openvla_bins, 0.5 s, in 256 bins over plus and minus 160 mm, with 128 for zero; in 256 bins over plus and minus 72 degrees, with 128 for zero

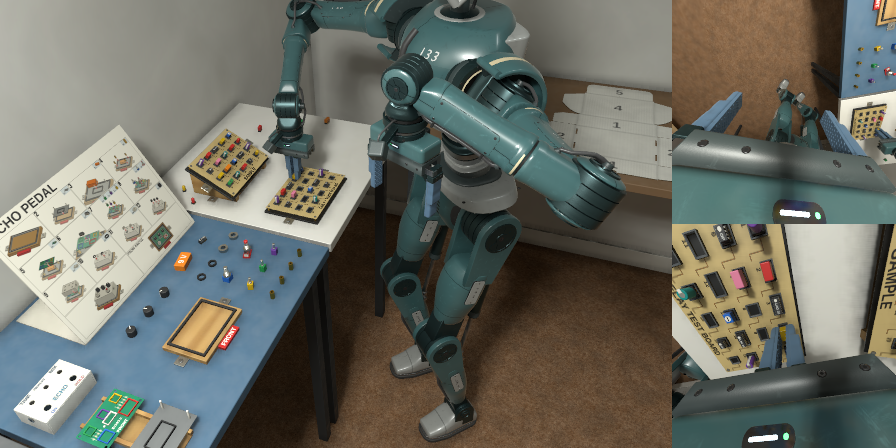R -113 -137 1609, 4 76 65, -93 -21 31, 8. L 112 -51 994, 4 77 64, -69 -44 57, 110. Base. Camera 1817, -4 -76 -65

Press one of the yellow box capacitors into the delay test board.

128 130 130 128 128 128 0 128 128 128 128 128 128 255 128 128 128
